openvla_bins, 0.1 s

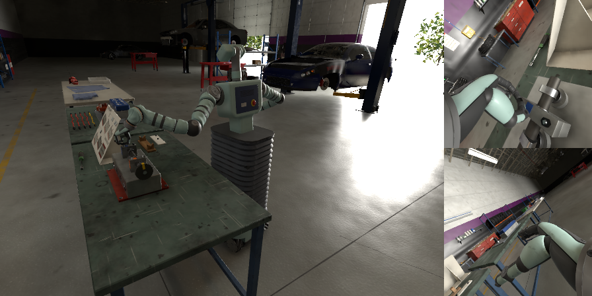R 45 -337 2162, -85 23 -47, -52 -42 74, 81, tips 13 -10 103, 18 89 104, 3 90 105. L -526 -12 1290, -2 92 39, 99 -4 15, 0, tips 16 -29 90, 17 -45 91, 6 -38 53. Base. Camera 666, 2 -92 -38

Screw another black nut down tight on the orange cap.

128 128 128 128 128 128 255 128 128 128 128 128 128 128 128 128 128 128 128 128 128 128 0 128 128 128 128 128 128 128 128 128 128 128 128
